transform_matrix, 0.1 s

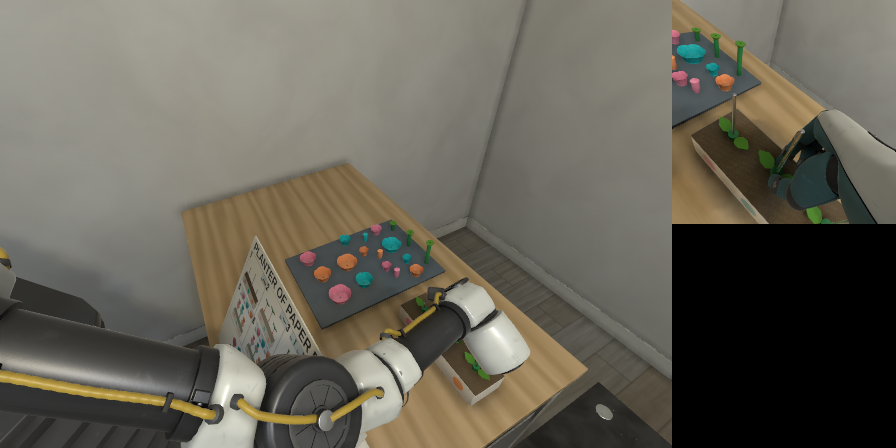R 439 -603 79, 13 32 -94, 93 -38 0, 2, tips 15 34 124, 16 58 126, 6 44 72, -10 40 64, -21 39 58. Base. Camera 7 -519 697, 72 28 -63, 32 -95 -5
matrix: 0.352 0.927 0.131 0.439 0.870 -0.376 0.319 -0.603 0.345 0.002 -0.939 0.079; gripper: 0.002; thumb: 0.015 0.034 0.124; index: 0.016 0.058 0.126; middle: 0.006 0.044 0.072; ring: -0.010 0.040 0.064; little: -0.021 0.039 0.058
base: 0.000 0.000 0.000

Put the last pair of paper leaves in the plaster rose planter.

matrix: 0.353 0.926 0.130 0.440 0.871 -0.376 0.315 -0.603 0.341 0.002 -0.940 0.066; gripper: 0.000; thumb: 0.015 0.037 0.123; index: 0.016 0.055 0.125; middle: 0.006 0.043 0.073; ring: -0.010 0.041 0.064
